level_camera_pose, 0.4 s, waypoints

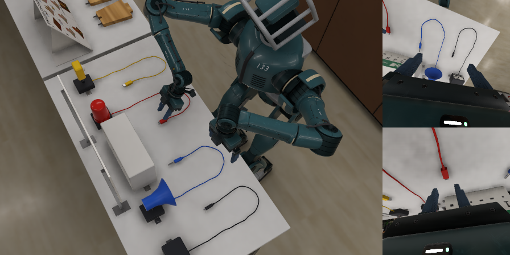R -110 1488 869, -42 88 -24, 50 0 -87, 40. L 118 1230 587, 0 100 0, 58 0 -82, 110. Base. Camera 1557, 1 88 47, 100 -1 0
R472872467458588476550500413040 L529808397500600500558500418110 B500500500

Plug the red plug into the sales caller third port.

R473885467464591480550501413040
